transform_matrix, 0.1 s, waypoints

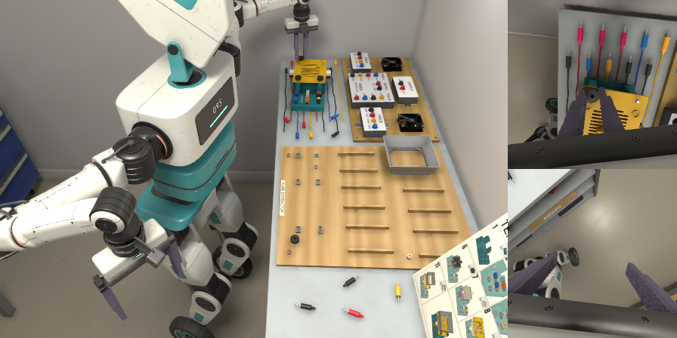R 219 -470 229, 0 0 -100, -40 -92 0, 128. L 117 762 104, 0 0 -100, 83 56 0, 23. Base. Camera 640 -770 993, -33 64 -69, 91 41 -6
right matrix: 0.917 -0.398 -0.001 0.219 -0.398 -0.917 0.002 -0.470 -0.002 -0.002 -1.000 0.229; gripper: 0.128
left matrix: -0.556 0.831 -0.001 0.117 0.831 0.556 -0.001 0.762 0.000 -0.002 -1.000 0.104; gripper: 0.023
base: 0.000 0.000 0.000

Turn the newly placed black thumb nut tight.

right matrix: 0.919 -0.393 -0.003 0.220 -0.393 -0.919 0.004 -0.470 -0.005 -0.002 -1.000 0.229
left matrix: 0.103 0.995 -0.002 0.118 0.995 -0.103 0.000 0.761 0.000 -0.002 -1.000 0.104; gripper: 0.033
